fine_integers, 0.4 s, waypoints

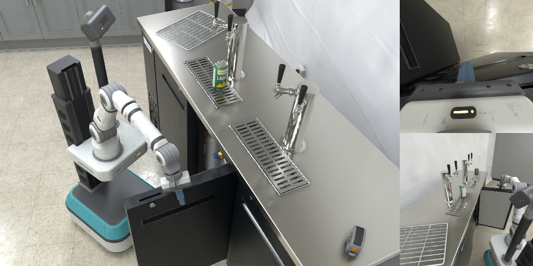R 695 -133 952, 36 -7 -93, -63 -76 -18, 0. Camera 1256 -775 2192, -42 56 -71, 79 62 2
69468,-13280,95174,-28343,10660,-5609,0

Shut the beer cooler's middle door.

56462,-4645,95210,-29053,8428,-4772,0
